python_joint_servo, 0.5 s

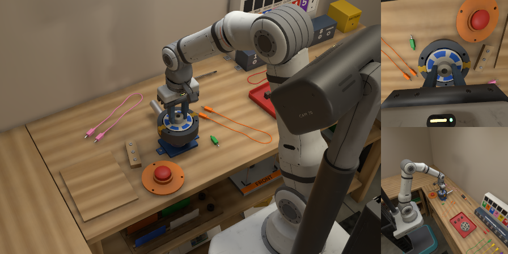R joints -10 17 115 0 48 10, 508 76 969, 0 0 -100, 1 100 0, 31. Torso joints 469. Base. Camera -334 593 1920, 59 -39 -71, -53 -84 2
arm.servo_j([-0.167, 0.294, 2.006, 0.002, 0.836, 0.179])
arm.gripper.move(0.031)
torso.move(0.469)
base.move(0.000, 0.000, 0.000)

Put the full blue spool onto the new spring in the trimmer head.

arm.servo_j([-0.168, 0.302, 2.020, -0.001, 0.806, 0.182])
arm.gripper.move(0.044)
